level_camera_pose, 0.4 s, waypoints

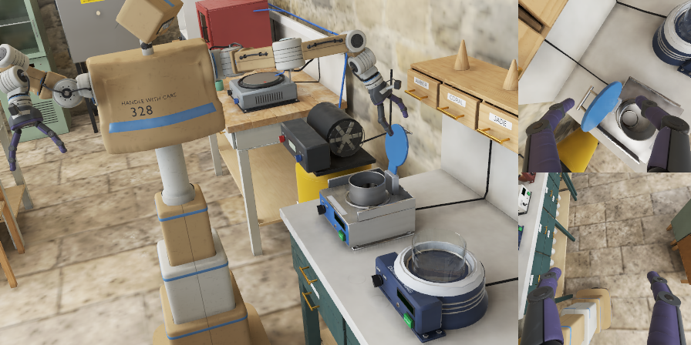R -691 552 1358, 24 82 -52, -97 17 -18, 126, tips 0 -74 146, 0 74 147. L 370 683 1628, 44 89 -12, -61 19 -77, 92, tips 0 55 146, 0 -54 147. Camera 1047, -5 44 89, 99 12 0
R327638589524582448403517482126t500500500i500500500 L593671657544589488439519423092t500500500i500500500

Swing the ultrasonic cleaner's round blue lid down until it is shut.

R327638590 L599679659544589487439520423092t500500501
